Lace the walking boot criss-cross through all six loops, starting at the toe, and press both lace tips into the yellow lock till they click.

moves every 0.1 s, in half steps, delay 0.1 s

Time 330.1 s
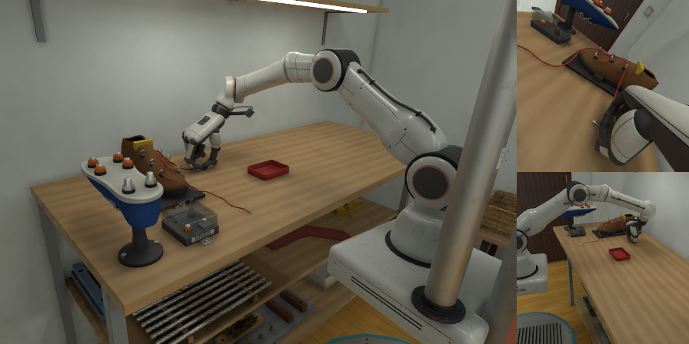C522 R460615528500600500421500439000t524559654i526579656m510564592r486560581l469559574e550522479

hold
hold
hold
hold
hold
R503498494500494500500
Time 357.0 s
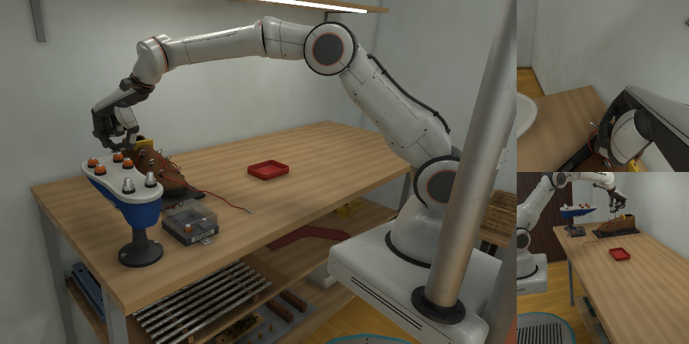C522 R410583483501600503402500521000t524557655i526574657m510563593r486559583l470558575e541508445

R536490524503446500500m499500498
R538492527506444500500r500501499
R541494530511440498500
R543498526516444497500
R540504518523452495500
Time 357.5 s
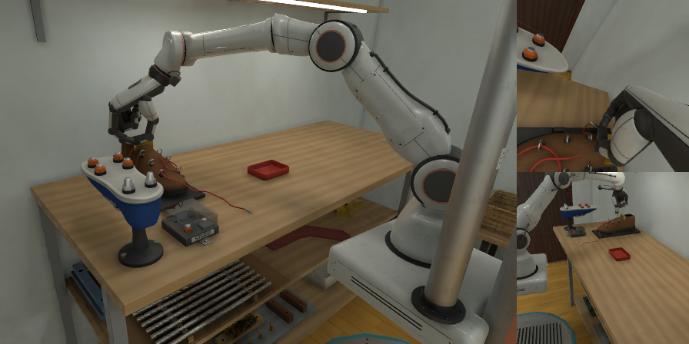C522 R420581491498599514405503468000t525557655i527574657m509563591r486560582l469559574e544507452

R537506505529464496500
R530510489531476496500
R524510481528486499500
R516508482521494500500
R511504488513498499500
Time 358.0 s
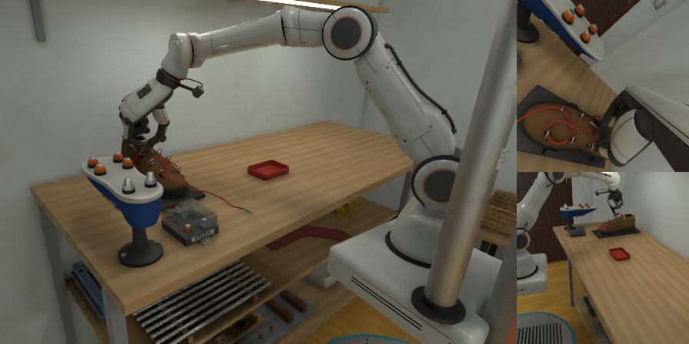C522 R426583490494592538414515451000t525557655i527574657m509563591r486560582l469559574e550500445

hold
R501498499501500499500t500504498
Ri500497498m500500502r500500501l501499501
Rm500500503r500499502l501499502
Rm500499503r500499503l501499502
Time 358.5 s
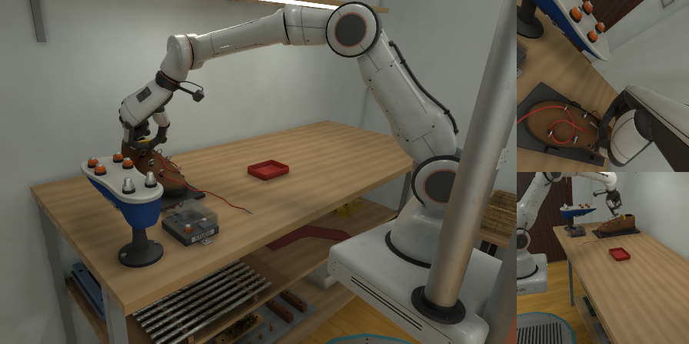C522 R427584490495591541414517451000t524557655i526574657m509563593r486560583l469558575e550499445

Rm500500503l501499502
R503500497
R502500496501500501500
R499502493503502506500
R499506490504502507500
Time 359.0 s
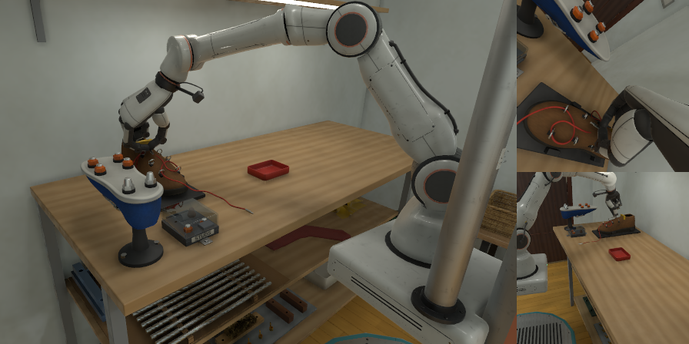C522 R426585489494591541414516452000t524557655i526574657m509563595r486559585l470557577e551499444

R499510487504502504500
R501510489504502504500
R502508490
R505506490
R505504493
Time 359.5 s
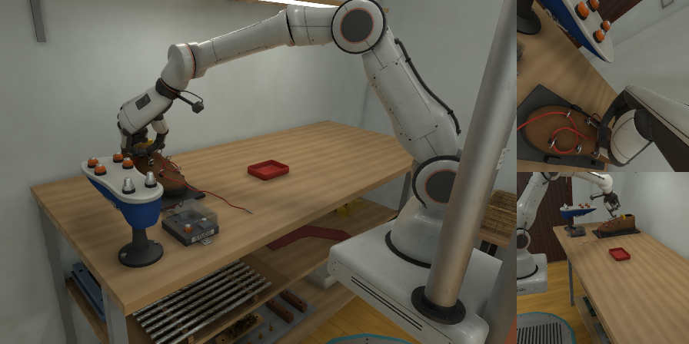C522 R426588486492589544413515453000t524557655i526574657m509563595r486559585l470557577e552497442

R504502496
hold
hold
R504498499
hold
hold
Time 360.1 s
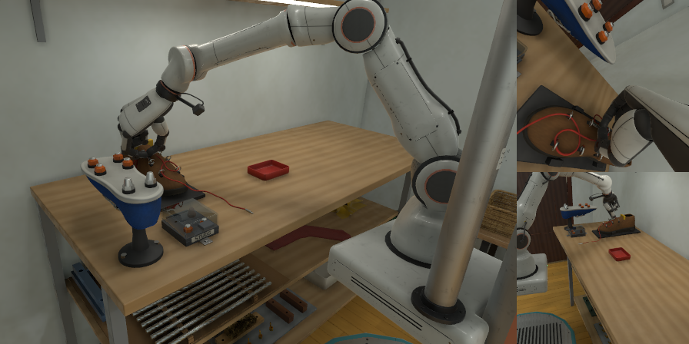C522 R426588486492589544413515453000t524557655i526574657m509563595r486559585l470557577e553497442

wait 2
R503496497
R504496496
R507498493
R507500493
R506498495
R506498497
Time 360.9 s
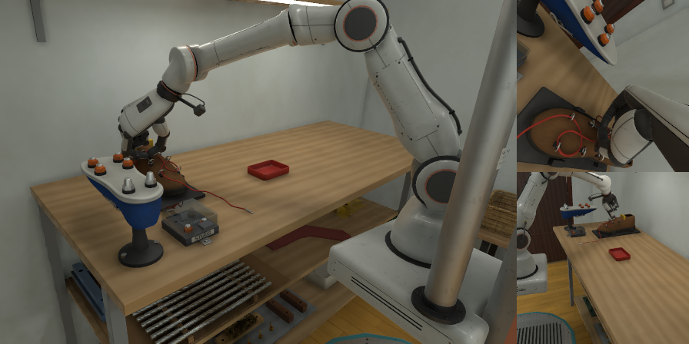C522 R427588484492589544413515453000t524557655i526574657m509563595r486559585l470557577e553496441

R506498497
hold
hold
hold
R504500496
R506502495
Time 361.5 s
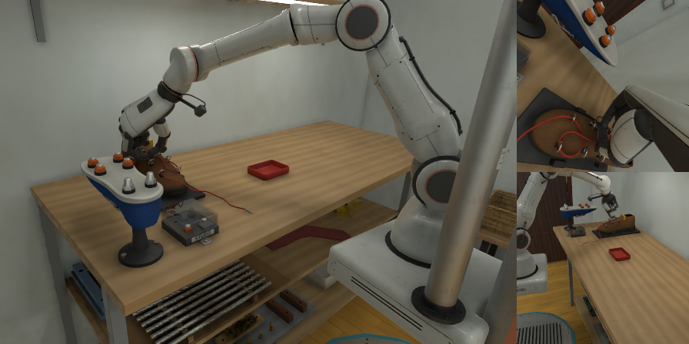C522 R428588484492589544413515453000t524557655i526574657m509563595r486559585l470557577e554496441

R507502493
R506500495
R504500496
hold
hold
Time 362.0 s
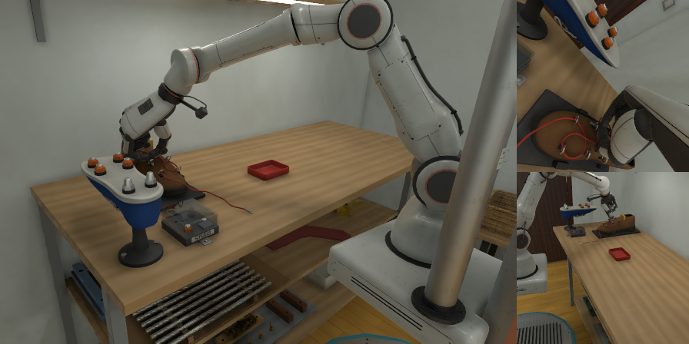C522 R428589483492589544413515453000t524557655i526574657m509563595r486559585l470557577e554495440

hold
R504498499
Rt500503498i500497499m500500501r500500501l500500501
R503498497t500500498i500501499m500500503r500499502l500500502
Rt500495499i499506499m500501505r500498504l500499505
Rt500492500i499510500m500502506r500499507l501499506
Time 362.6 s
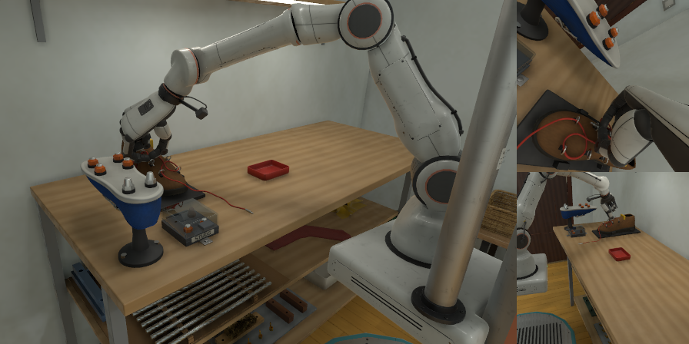C522 R429590482492589544413515453000t524556654i526577656m509562598r486558588l469556580e555495440

Rm500500503r500499506l501498504
Rt500496500m500500503l500500502
Rl500500501
Rm500500502
Rm500499502
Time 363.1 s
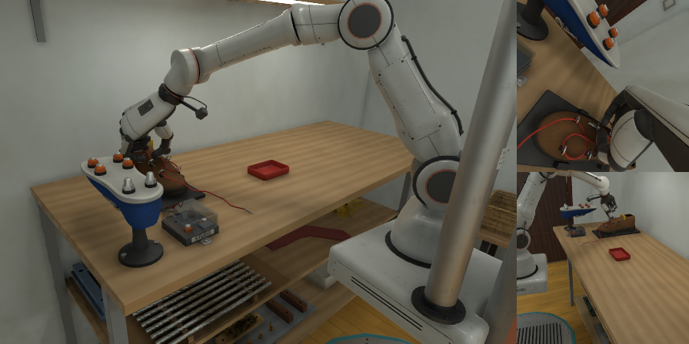C522 R429590482492589544413515453004t524548654i525585657m509563604r486557594l470555585e555495440

hold
hold
R503492497
R504488496
R508486490503498503500
R512488484504494504500
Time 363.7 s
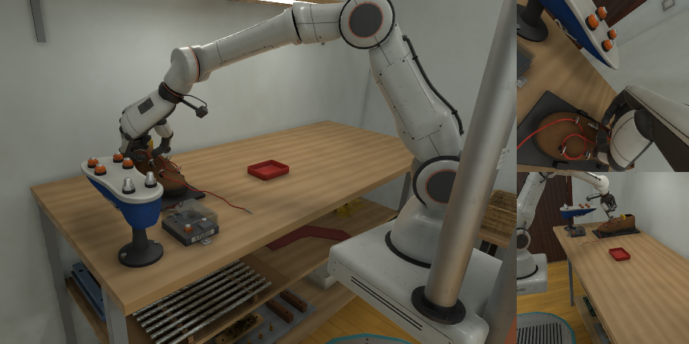C522 R429588481491589544413514453004t524548654i525585657m509562605r486557594l470555585e556494439

R517492480508488506500
R518504478511482506500
R515512484511482506500
R510516493510488505500
R504516502506492503500
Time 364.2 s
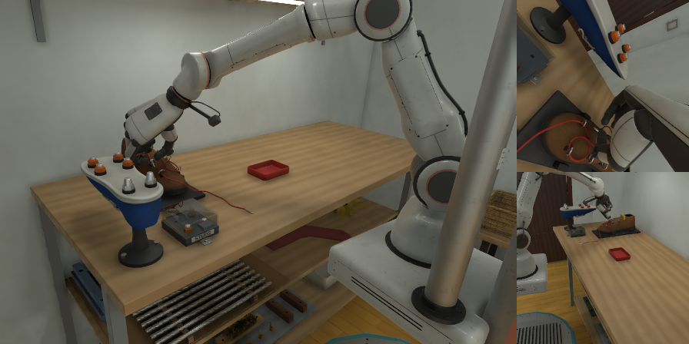C522 R432589478480584551419515443004t524548654i525585657m509562605r486557594l470555585e561491437

R501514504
R501508507
R501502504
hold
hold
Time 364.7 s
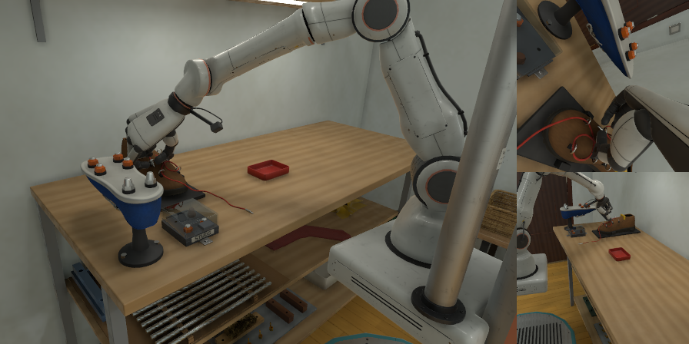C522 R431592479478583551420515442004t524548654i525585657m509562605r486557594l470555585e560492438

hold
Rt500505500i500495500
hold
Ri500495500
Rt500498500i501495500
Rt500498500i501495500
Rt500501499i500499499
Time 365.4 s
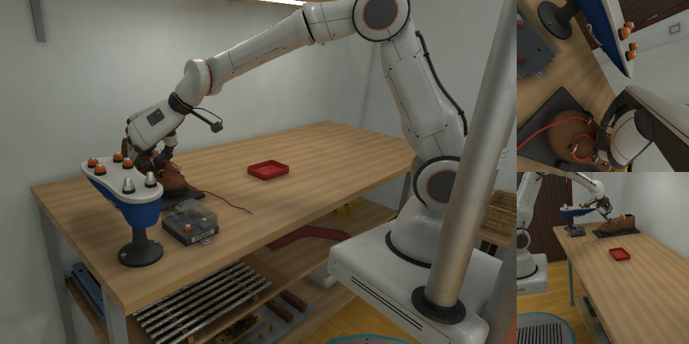C522 R431592479478583551420515442000t524551655i526579657m509562605r486557594l470555585e560491438

Rt500505499i500497498m500500498r499501498l500501498
Rt500506499i500497498m500499495r500500496l501501496
Rr500500496
Ri500498499m500500495r500500496l501501496
Ri500498499m500500495r500500496l501501497
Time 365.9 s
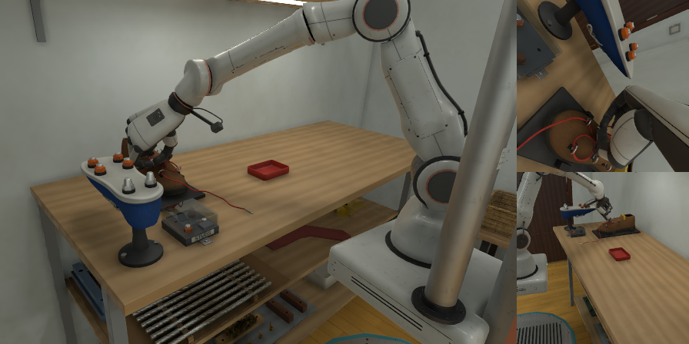C522 R431592478478583551420515442000t525553655i526576656m509562599r486557589l470556580e560491437

Rt500504498m500500496r500501496l500501497
Ri500498499m500500496r500501496l500501497
Rm500501496r499501496l500501497
hold
Rm500501498r499502498l500500498
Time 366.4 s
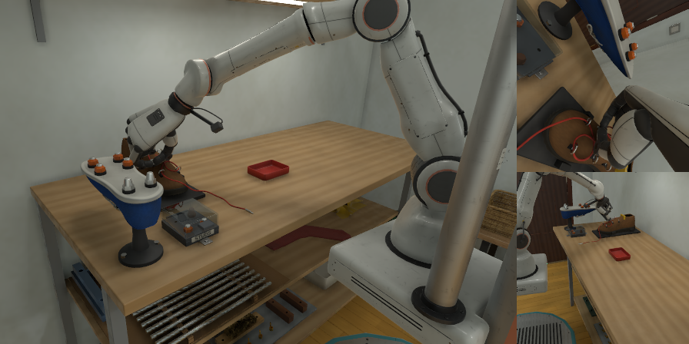C522 R431592478478583551420515442000t525553655i526576656m510563593r486558583l469558575e560491437

R501498499497502497500
R501498499490502492500
R502498496486504488500
R503496494482506486500
R505496493480506483500
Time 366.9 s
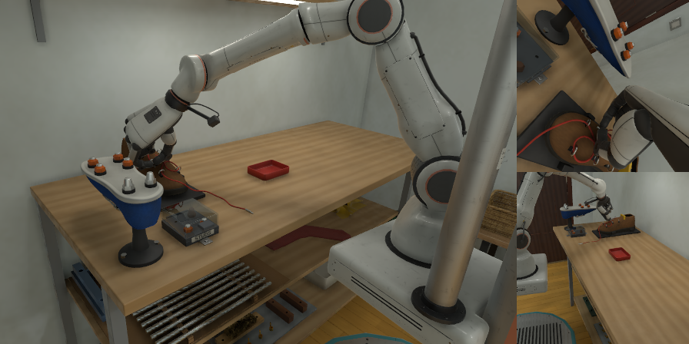C522 R432592477487589543420516443000t524554654i526576656m510563592r485560582l469558574e557494439

R506494495478506482500
R505494493477506480500t500503499i500498500m499500501r500500501l501500501
R506492492477506483500
R506494489478506485500t501504498i501497499
R508494488481506485500i501496498r500501499
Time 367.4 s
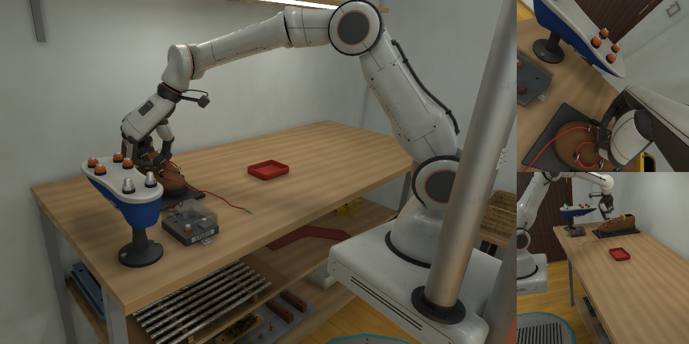C522 R434591474504597524419517444000t524555654i527576657m509563592r486560583l469558575e550500444

R509494486484506488500m500500499l500500499
R512492486486506491500t500503499
R512494484489502494500i500497499
R515494481492500494500t500502499i500498499m500500502r500499501l501500501
R517494480494498497500m500500503r500499502l501500502
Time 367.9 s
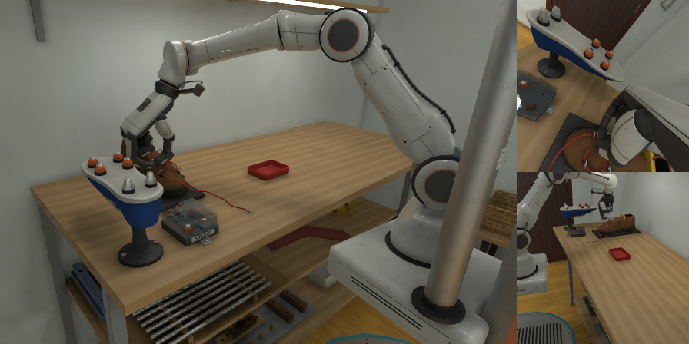C522 R437591469513598512419517444000t524556654i527574656m509563592r486560582l469558574e548502445

R518490481494496500500m500500504r500499503l501499503
R519488483
R516488485497500503500m500500502
R513490488497500503500
R509492495
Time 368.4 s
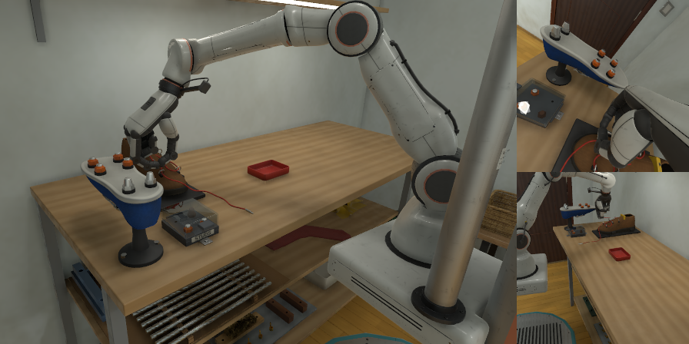C522 R441588465511599509420514442000t524556654i527574656m509562596r486559585l469557577e552498444

Rm500500501r500500501l501500501
hold
hold
R503492506497504503500
R501484516495510507500
R499472528494516511500
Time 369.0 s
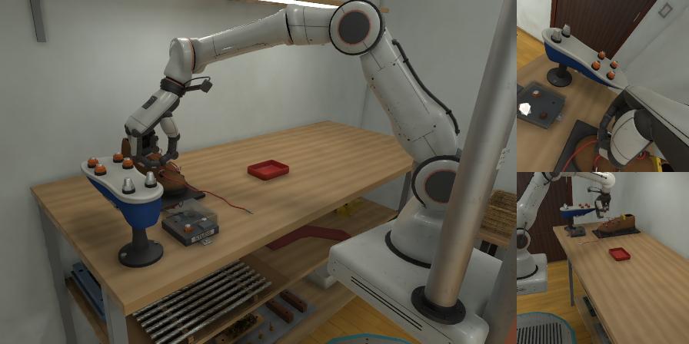C522 R441587465510599507418513444000t524556654i527574656m509562596r486559586l470557578e553498444

R497466538492524512500
R492464545492532512500
R484470545494536511500
R474476543498542507500
R465484542500548503500t500502500r500500499
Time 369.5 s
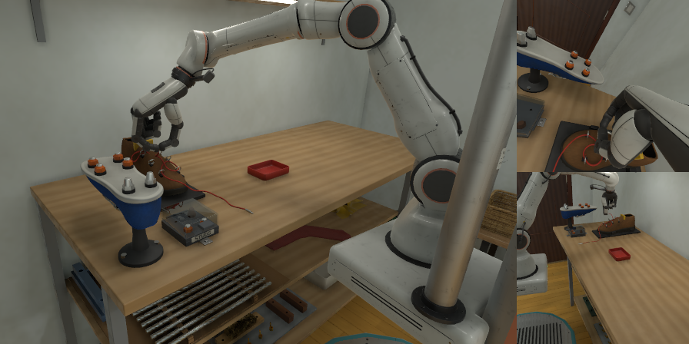C522 R437579476501600499405501469000t524556654i527574656m509562596r486559586l470557578e557495446

R460490536501550501500i500498499m500500499l500500499
R456494529504554502500t500502499m500500498r500500498l500501498
R453498513504554502500t500503499i500497499m500501497r500501497l500501498
R450502502503552503500l501501498
R449508492504550502500m500501498r500501498
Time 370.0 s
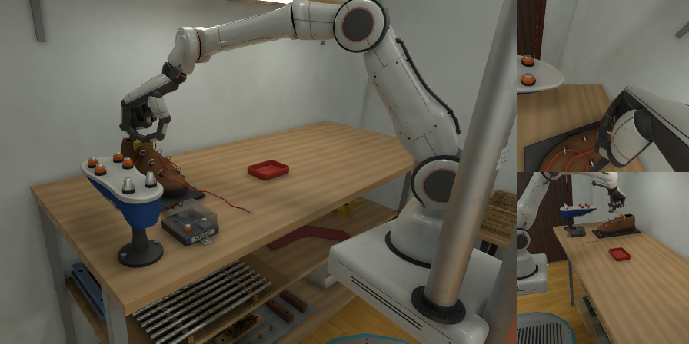C522 R425578484501600498401501517000t524556654i527574656m509563594r486560584l469558576e552498444

R448508485504548502500i501496498l500501499
R446510479504546502500m500500499
R443514473504544502500
R445520472503540500500
R450526472504532499500
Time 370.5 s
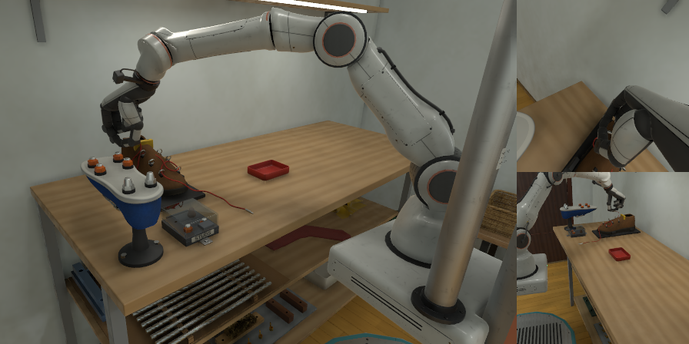C522 R409582479500600498418501558000t524556654i527574656m509563592r486560582l469559574e538508439

R460536480504526499500
R470546484503522500500
R475552490501516501500
R479554495501514501500
R482556495501514501500
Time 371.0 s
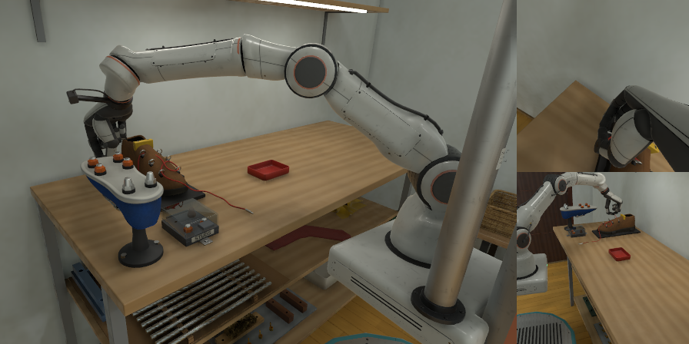C522 R400594475501600499433501574000t524556654i527574656m509563592r486560582l469559574e527523436

R482556495501512501500
R482552495501510501500
R486546496501508501500
R489540494t500502499i500498499
R488530489500502500500m500499502r500499501l501499501
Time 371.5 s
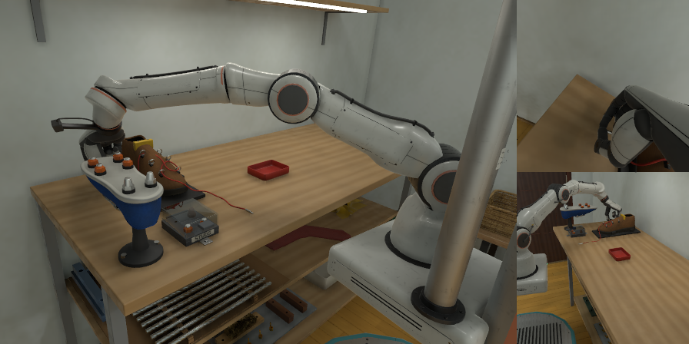C522 R394609474500600500441500581000t524556654i527574656m509563592r486560582l469559574e520535435

R486522488m500499503r500499502l501499502
R484514488m500499503r500499502l501499502
R484510488m500500502r500499502l501499502
R486506488
R492504491
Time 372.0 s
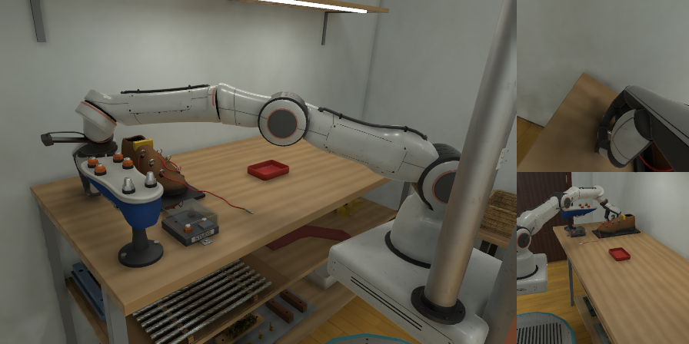C522 R390614471501600500441500581000t524556654i527574656m509562595r486559585l470557577e516548434

R497502494
hold
hold
hold
Rt500501500i500499500
Rt500500501i500500501
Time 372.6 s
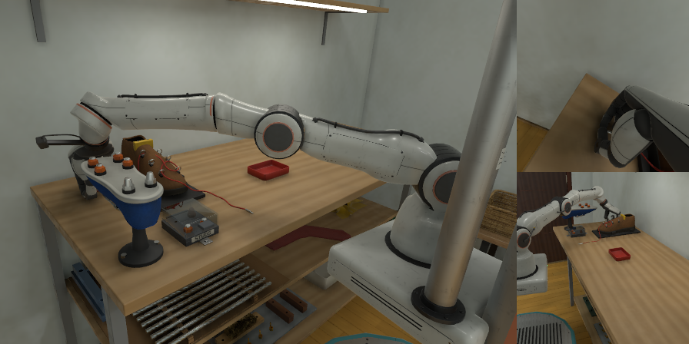C522 R389615470500600500441500581000t524556654i527574656m509562595r486559585l470557577e515551433

Rt500499500i500501500
Rt500498500i500502500
Rt500497500i499503500
R503500500t500497500i499504501
Rt500493500i498510501m500500503r500500503l500499502
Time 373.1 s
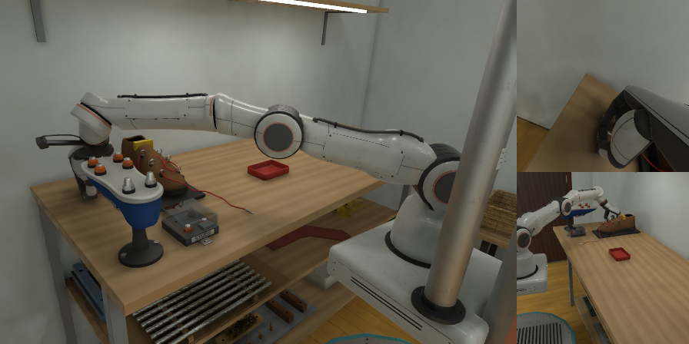C522 R389615470500600500441500581000t524554655i526575656m509562596r486559585l470557577e515551433

Rt500493500i498511501m500498505r500498504l500500504
Rt501494500i499510501m500498505r500499506l500500504
Rt501496500i499506501m499499504r500499504
R507500502t500499500m499500503r500500503l500500502
R510498505500498500500t500503500m500502504r499500502l501499503
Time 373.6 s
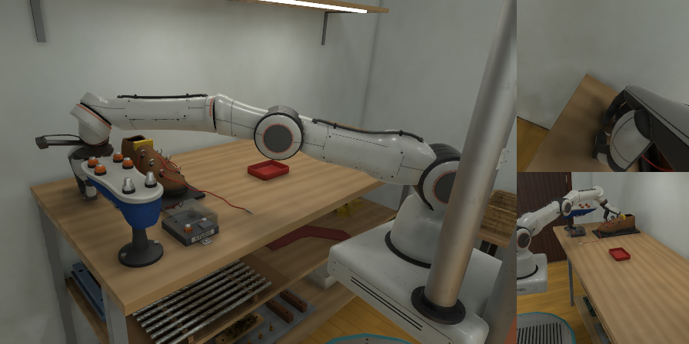C522 R388615470500600500441500581006t525546654i525586656m509560602r486557592l469556582e515550433

R514498512500494500500t500506499i500498500m500501501r499500500l501499501
R519496521500492500500t500507498i500496499m500500496r500500496l501501496
R522496524500490500500t500504499l501501496
R522496521501490501500m500500495r500500496l501501496
R518496514501492501500t500501500m500500495r500500496l500501497
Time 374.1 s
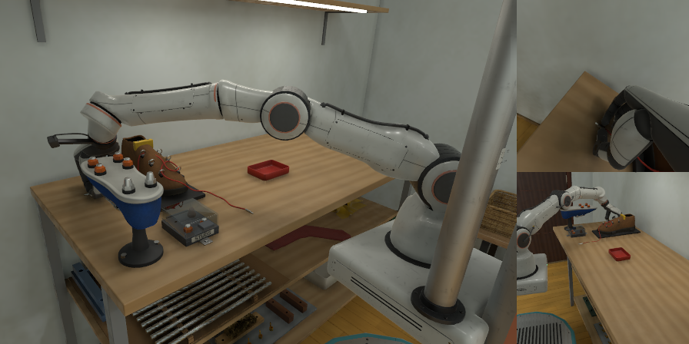C522 R392615474501600500436500577000t525552653i526583655m509561600r486557589l470557580e520537436

R512498511t500497502i500500502m500501506r500500505l500499505
R508498506t500499501i500500501r500500506l500498506
Rt500497501i500501502m500500503r500500503l500500502
Rm500501502r500500501l500500501
hold
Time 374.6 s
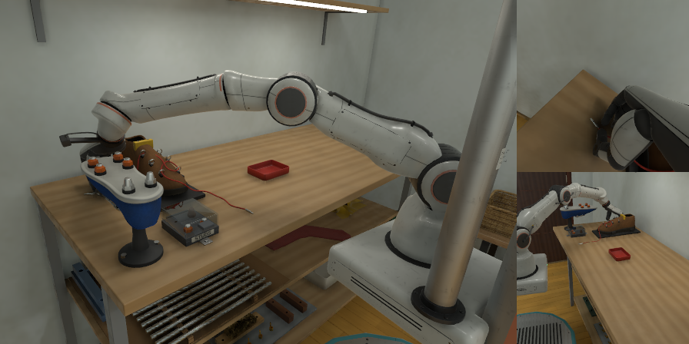C522 R394615476500600501434500575000t525551654i526583656m509561603r486557592l470556583e521534437

Ri499501501
hold
hold
hold
hold
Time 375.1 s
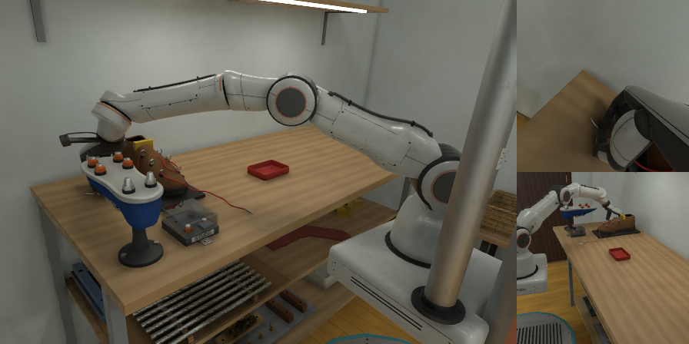C522 R394615476500600501434500575002t525550655i525583656m509562605r486557593l470556584e521534437

hold
hold
R503498497
R503496497t500503500i500498501
R503496497t500505500i501495500
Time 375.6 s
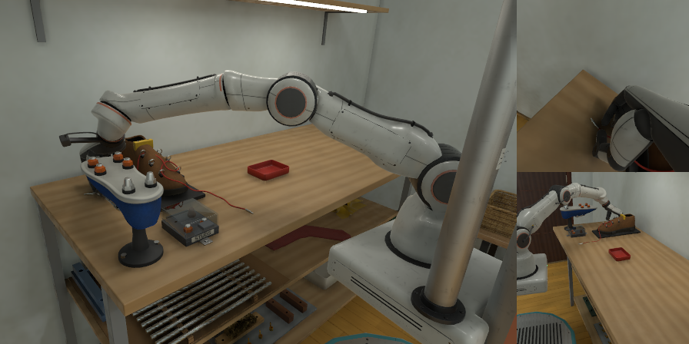C522 R394615476500600501434500575002t525550655i525584657m509562605r486557593l470556584e521534437

hold
Rt500504500i501495500
Rt499503500i500495500
Rt500503500i500495500
Rt500504500i500495499
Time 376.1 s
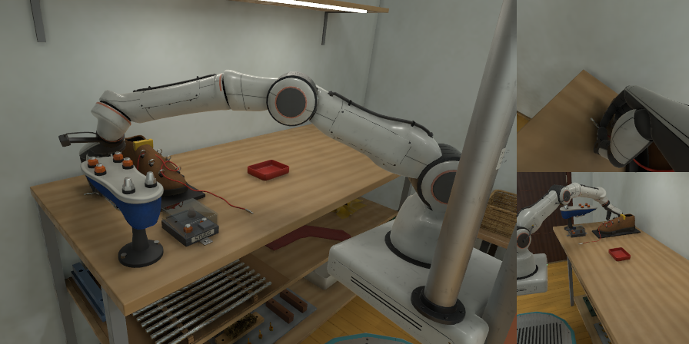C522 R394615476500600501434500575000t524556655i526576657m509562605r486557593l470556584e521534437

Rt500504500i501495499
R503494500t500505500
R503484500t500502498i500497498
R501472499t501505497i501494497m500500496r500501497l501500498
R501464499i501494496r500500496l501501496
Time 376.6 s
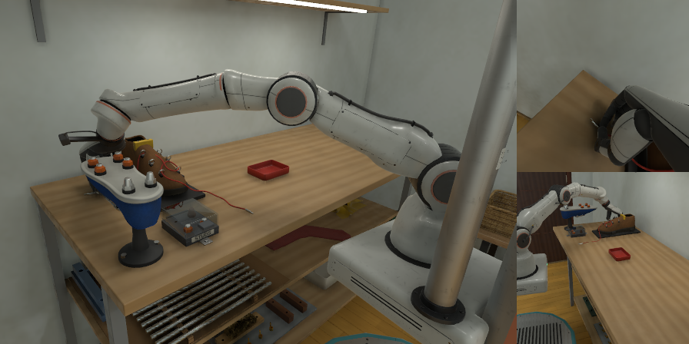C522 R394613476500600501434500575000t524557655i526575658m509562605r486557593l470556584e521533437

R504466499m500500495r500500496
R503478500500498500500m500500495r500500496l501501496
Rr500500496l500501497
Rt500504498i501496498m500500496r500501496l500501497
hold
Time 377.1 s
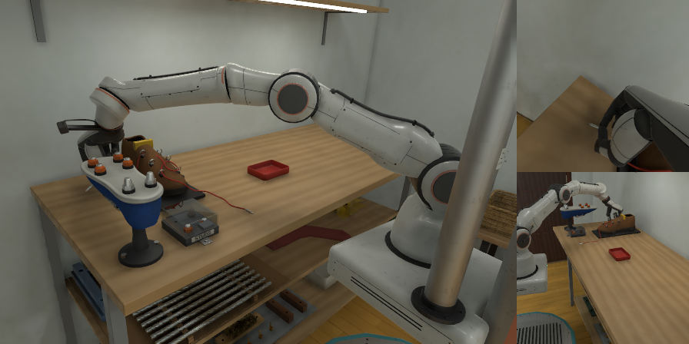C522 R394608476500600501433500574000t524557655i526574658m510562597r486557586l470557578e522532437

Rr499502499
R504502499m500500501l500500501
R503508500r499501501
R501516499
R501522499l501499500
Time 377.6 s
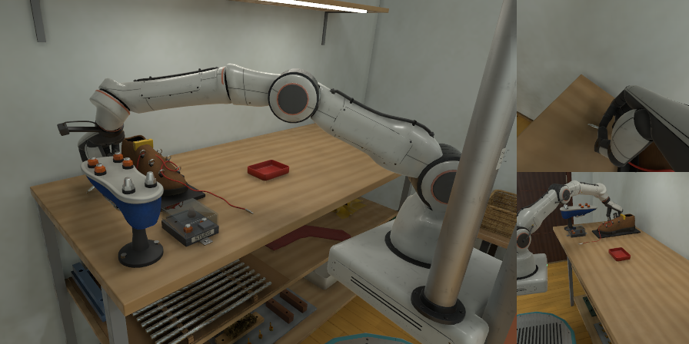C522 R394609476500600501433500574000t524557655i527574658m510562596r486559585l469558578e522533437

R504524499
R503520500
R503512500
R503506500l501500500
Rt500502498i500499498m499500503r500499502l501500502
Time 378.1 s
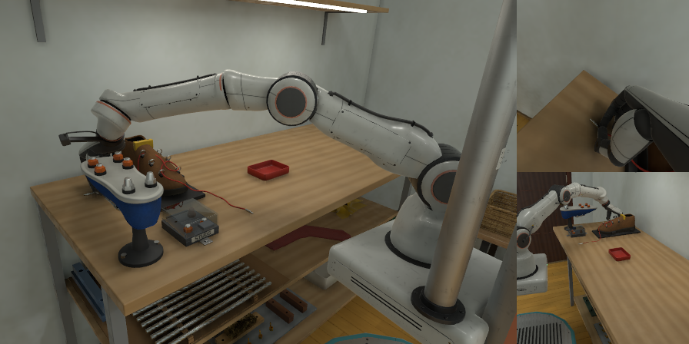C522 R394614476500600501433500574000t524557655i527574658m510562596r486559586l470557578e521533437

Rt500498499i499504499m499498505r500498504l501498504
Rt500495499i499507499m499500507r500499507l501497504
Rt500495500m500500506l500498504
Ri499506501r500500503l500500502
Rm500500502l500501502
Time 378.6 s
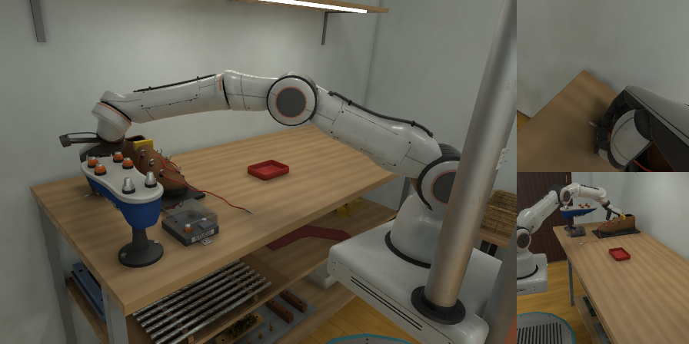C522 R394615476500600501433500574000t524552654i526580656m509562604r486557593l470554583e521534437

Rr500500501
hold
hold
hold
hold
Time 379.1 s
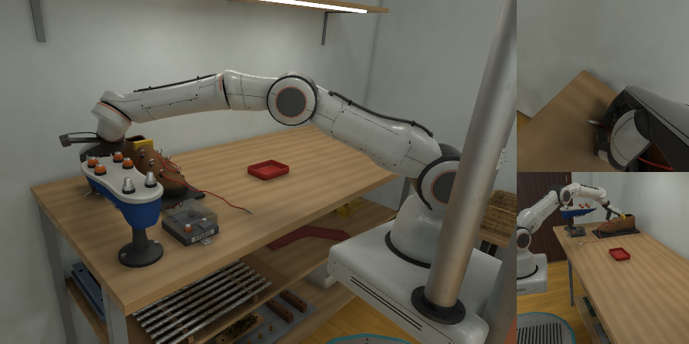C522 R394615476500600501433500574000t524552654i526582656m509562606r486557594l469555584e521533437

hold
Ri499501501
hold
hold
hold
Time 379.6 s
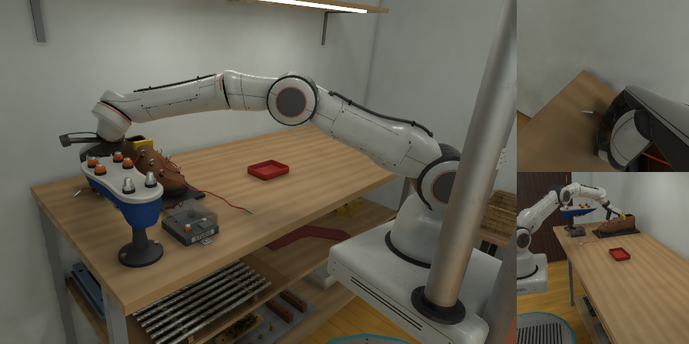C522 R394615476500600501433500574000t524552654i526582656m509562606r486557594l469555585e521533437

hold
Ri499500501
hold
hold
hold
